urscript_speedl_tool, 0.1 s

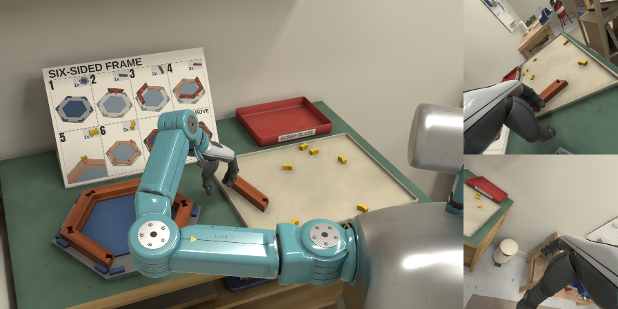R 747 591 1044, 0 100 0, -3 0 100, 96, tips 15 -12 123, 21 106 124, 4 106 125. L -9 823 1096, -1 100 -1, -75 -1 -66, 42, tips 15 -18 124, 21 -75 125, 4 -75 126. Base. Camera 891, 1 56 83, 100 -3 0

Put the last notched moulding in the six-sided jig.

speedl(in_tool([0.000, 0.000, 0.000, 0.00, 0.00, 0.00]), a=5) # right
rq_move(0) # right
set_thumb([0.000, 0.000, 0.000]) # right
set_index([0.000, 0.000, 0.000]) # right
set_middle([0.000, 0.000, 0.000]) # right
speedl(in_tool([0.031, -0.200, 0.024, -0.02, 0.07, 0.13]), a=5) # left
rq_move(145) # left
set_thumb([0.000, 0.000, 0.000]) # left
set_index([0.000, 0.000, 0.000]) # left
set_middle([0.000, 0.000, 0.000]) # left
set_base([0.000, 0.000, 0.00])
